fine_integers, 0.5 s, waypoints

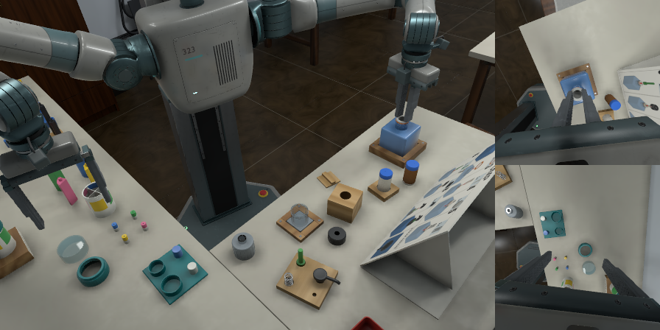R 438 -453 259, 0 0 -100, 0 -100 0, 128. L 448 444 134, 0 0 -100, 100 9 0, 22. Base. Camera 1116 -310 833, -70 26 -67, 44 89 -11
43756,-45346,25865,-31402,7,31,12800,44780,44404,13398,-21146,-23228,45,2170,0,0,0

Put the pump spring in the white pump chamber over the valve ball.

43742,-45327,25881,-31401,6,14,12800,46143,41296,15011,-21149,-23239,23,2170,0,-9,-4
